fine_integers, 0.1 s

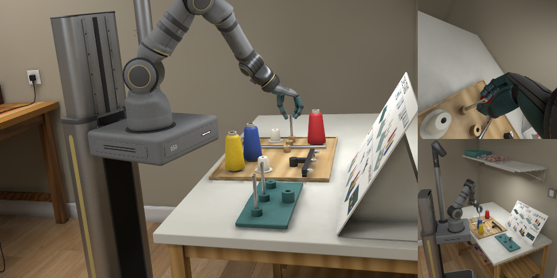R 319 392 859, 5 4 -100, 80 59 6, 16, tips 13 26 104, 21 53 105, 5 54 106. Base. Camera 1057 -1073 1246, -57 78 -26, 82 57 -9
31948,39224,85907,14022,27754,885,1558,1290,2568,10409,2056,5334,10498,549,5437,10559,0,0,0

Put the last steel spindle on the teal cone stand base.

31950,39230,85917,14018,27755,887,738,1294,2907,10406,1950,4928,10498,549,4833,10456,-5,-1,0
